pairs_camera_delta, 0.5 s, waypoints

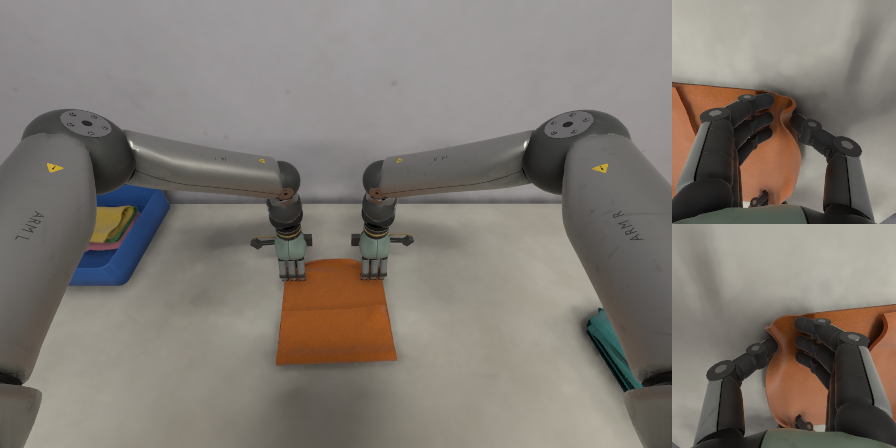R 95 121 765, 0 71 70, 4 70 -71, 19, tips 0 -16 142, 23 21 145, 0 20 145, -23 20 145. L -113 123 762, 0 71 70, -4 -70 71, 18, tips 0 16 141, 23 -20 145, 0 -20 145, -23 -20 145. Base. Head 0 48. Camera 669, 0 -67 -75

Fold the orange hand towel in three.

R: position x=+1 y=+5 z=-4 grip=-15 thumb thumb_x=+0 thumb_y=+8 thumb_z=-1 index index_x=+0 index_y=-8 index_z=+0 middle middle_x=+0 middle_y=-8 middle_z=+0 ring ring_x=+0 ring_y=-8 ring_z=-1 | L: position x=+0 y=+5 z=-4 grip=-18 thumb thumb_x=+0 thumb_y=-8 thumb_z=-1 index index_x=+0 index_y=+7 index_z=-1 middle middle_x=+0 middle_y=+8 middle_z=-1 ring ring_x=+0 ring_y=+8 ring_z=-1
